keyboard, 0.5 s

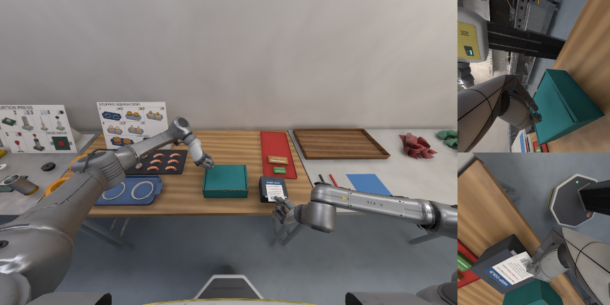R 215 644 322, -38 34 86, -2 93 -37, 0, tips 17 43 134, 18 53 135, 7 47 76, -11 43 67. L -83 583 482, 66 74 13, -17 -3 99, 0, tips 17 -40 134, 18 -62 135, 7 -47 80, -11 -43 71. Base. Head 0 46. Camera 1624, 0 72 69, 100 0 0

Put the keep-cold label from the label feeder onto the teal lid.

R> r8 w2 k1 middle 0 0 -5 ring 0 1 -5
